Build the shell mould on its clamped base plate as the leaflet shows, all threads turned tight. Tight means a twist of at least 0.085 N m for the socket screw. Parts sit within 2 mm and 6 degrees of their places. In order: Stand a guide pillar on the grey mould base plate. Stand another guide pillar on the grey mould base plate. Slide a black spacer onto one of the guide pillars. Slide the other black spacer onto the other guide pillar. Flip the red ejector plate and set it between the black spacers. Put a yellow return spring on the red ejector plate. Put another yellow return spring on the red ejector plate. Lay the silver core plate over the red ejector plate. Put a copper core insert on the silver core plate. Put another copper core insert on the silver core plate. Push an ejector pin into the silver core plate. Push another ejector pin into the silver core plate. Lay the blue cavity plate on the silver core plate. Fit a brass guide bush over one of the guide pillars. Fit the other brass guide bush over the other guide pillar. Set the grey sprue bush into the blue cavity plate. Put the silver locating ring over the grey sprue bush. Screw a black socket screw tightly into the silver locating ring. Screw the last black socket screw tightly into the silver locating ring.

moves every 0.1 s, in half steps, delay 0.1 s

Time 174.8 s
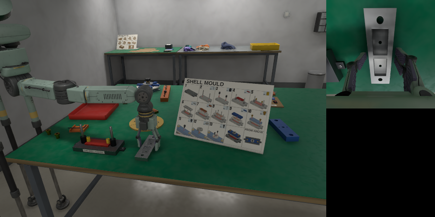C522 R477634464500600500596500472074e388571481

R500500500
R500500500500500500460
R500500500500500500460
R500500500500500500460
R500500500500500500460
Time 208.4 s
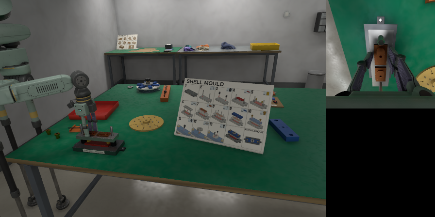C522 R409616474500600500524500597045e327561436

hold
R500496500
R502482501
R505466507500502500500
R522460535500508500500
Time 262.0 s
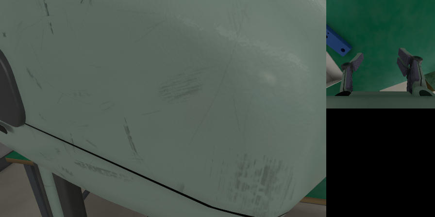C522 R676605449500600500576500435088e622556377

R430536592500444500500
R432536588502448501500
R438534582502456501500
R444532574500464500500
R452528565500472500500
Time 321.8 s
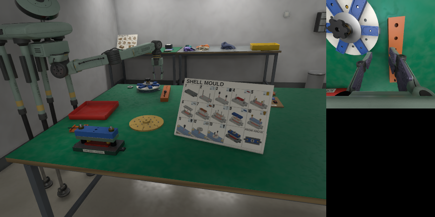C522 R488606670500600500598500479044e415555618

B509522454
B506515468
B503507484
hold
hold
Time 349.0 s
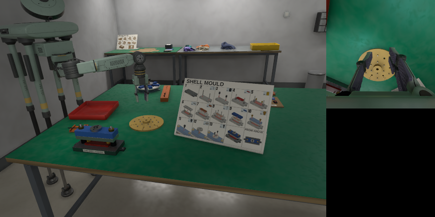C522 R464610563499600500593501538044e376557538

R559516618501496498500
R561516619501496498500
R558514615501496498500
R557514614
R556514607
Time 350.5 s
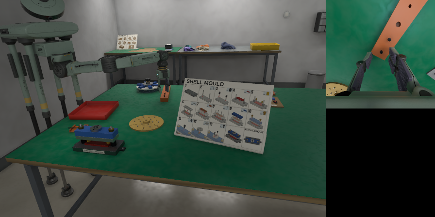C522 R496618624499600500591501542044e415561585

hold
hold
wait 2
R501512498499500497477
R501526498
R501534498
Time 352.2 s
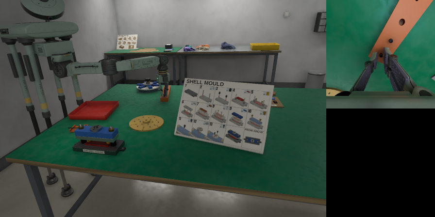C522 R496625624501600500591500542011e414564584

hold
hold
hold
hold
R500490500
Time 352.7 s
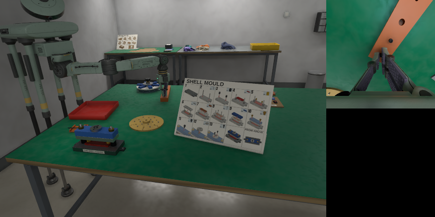C522 R496625624501600500591500542004e414564584

R498476499
R498460499
R497452494
R487452473
R476456451
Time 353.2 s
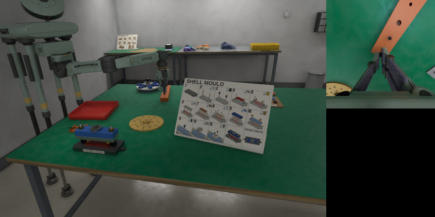C522 R495616622501600500591500542004e414561584

R464464427
R456474413
R450480398
R444482388
R443486386501498503500
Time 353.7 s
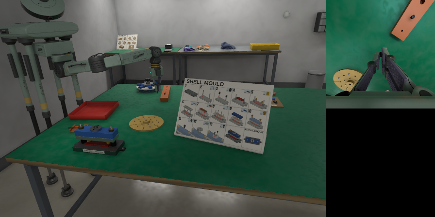C522 R484608600501600500591499542004e403555564

R443488386e431502425
R442488385
R441488382
R442486383499498502500
R441488382
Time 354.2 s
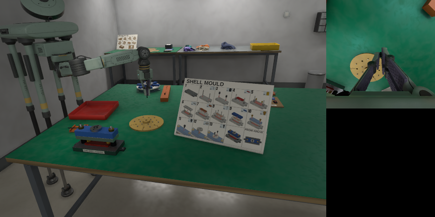C522 R468604568501600500590499543004e384555544

R440488384
R441486382500498500500
R443488386
R441488382
R442488383
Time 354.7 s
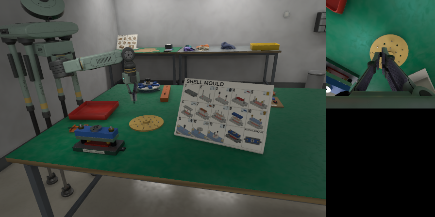C522 R451601536501600500590499544004e363554532

R444488384
R444488384499498502500
R441488382
R442488385
R442488387
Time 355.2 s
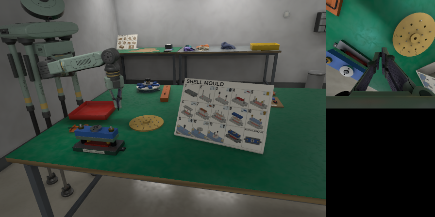C522 R435598505500600501589500545004e350553528

R446490394
R450492398
R456492413
R463492426
R471494439
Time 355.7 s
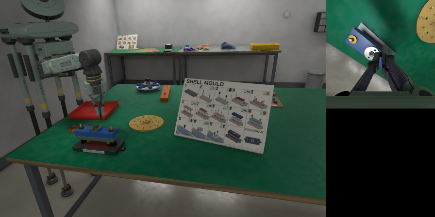C522 R421595478500600501589500545004e348552528

R477496449498498499500
R485498465
R490498476
R495498488
hold
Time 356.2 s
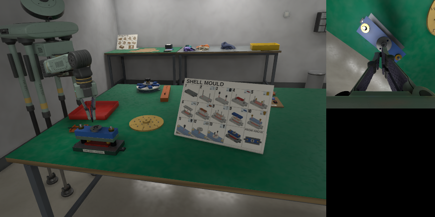C522 R416594467501600500589499546004e353551529

hold
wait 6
R501500498
hold
hold
R502500501
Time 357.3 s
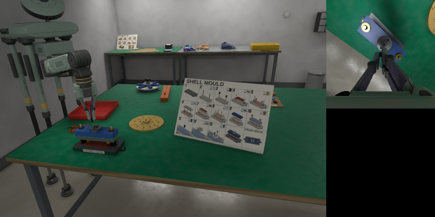C522 R416594467500600500589500546004e353551530

hold
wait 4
R498514499
R497526501499500502500
R497536501
R499536502
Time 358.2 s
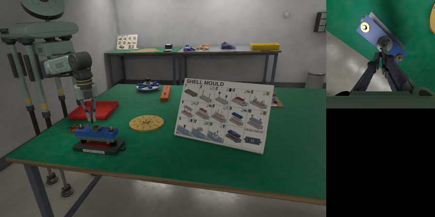C522 R416597467500600500589500546004e352553529

R499530502
R500522500
R498512499
hold
hold
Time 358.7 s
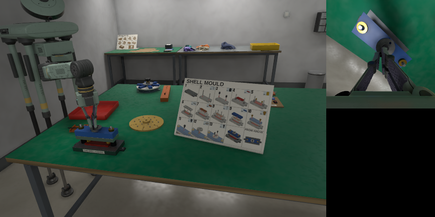C522 R416604467500600500589500546004e350556528

hold
R500506500
R500512500
R500514500
R500512500
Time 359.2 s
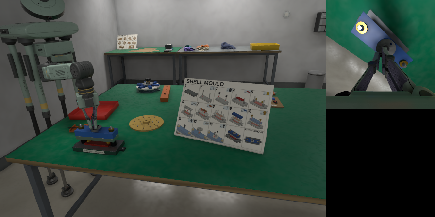C522 R416605467500600500589500546004e350557528

hold
hold
R500504500500548500500
R499502502500596500500
R501502503500612500500
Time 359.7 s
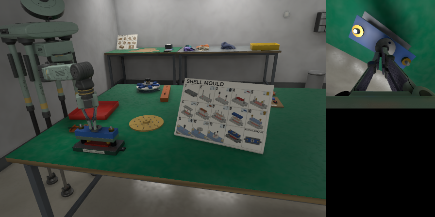C522 R416606467500600499597500523004e349557527

R501502503500612500500
R501502503500614500500
R502502501500616500500
R502502501500614500500
R502502501500616500500
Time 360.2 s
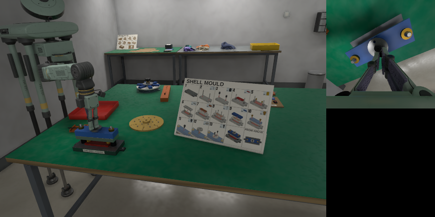C522 R416606467499600500567500426004e349557528

R502502501500614500500
R502502501500614500500e500508500
R502502501498612499500
R503502499498614499500
R503502499500616500500
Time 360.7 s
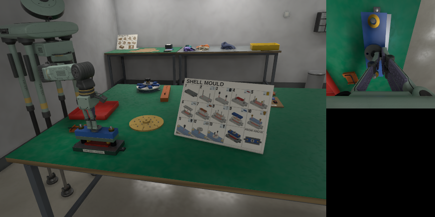C522 R416606467500600499468499405004e349557527

R503502499501614498500
R503502499500614500500
R501502498500614500500
R501502498498614499500
R501502498498614499500
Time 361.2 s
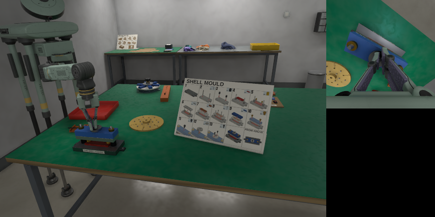C522 R416606467499600500401499483004e351557528

R501502498500612500500
R501502498500612500500
R501502498500614500500
R498502499498616499500
R498502499498616499500
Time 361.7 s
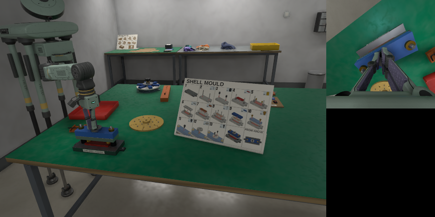C522 R416606467499600500437500578004e351556528

R498502499500614500500
R498502499500612500500
R500502500500608500500
R500502500500568500500
R500502500500526500500
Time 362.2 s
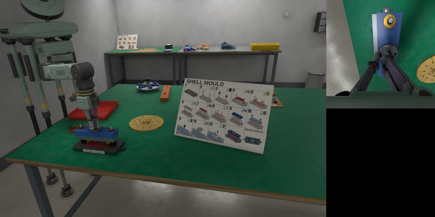C522 R416606467499600500532500595004e351556528

hold
hold
R500500500500500500510
R500500500500500500507
hold
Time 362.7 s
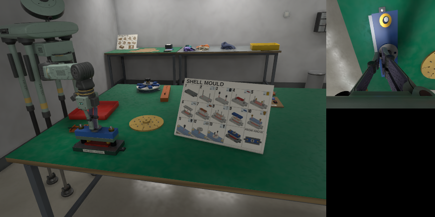C522 R416606467499600500536500593007e350556528

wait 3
R500500500
R500494500
R502488501500492500500
R502490501500452500500
R502496501500410500495
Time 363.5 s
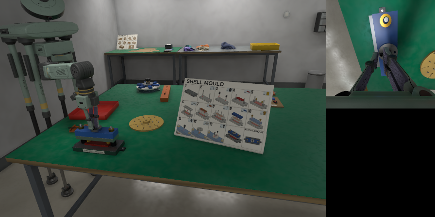C522 R416605467499600500534500594013e351555528

R500500500500392500500
R500500500500386500500
R502500501500386500500
R502500501500388500500
R502500501500386500500
